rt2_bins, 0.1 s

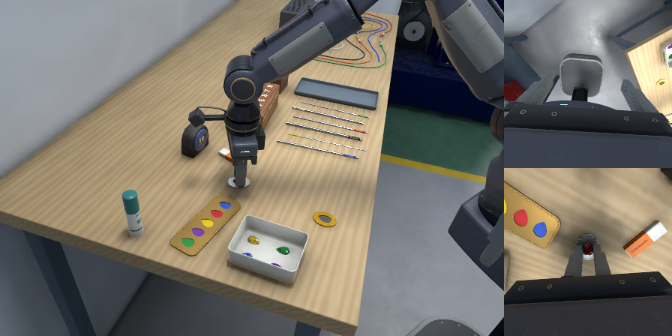R 409 -562 19, 0 0 -100, -46 -89 0, 17. L 445 -37 269, 0 0 -100, 0 -100 0, 110. Camera 787 -46 555, -49 -61 -63, -81 59 5

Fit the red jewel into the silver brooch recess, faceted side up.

0 128 128 128 128 128 128 193 128 128 128 128 128 128 0
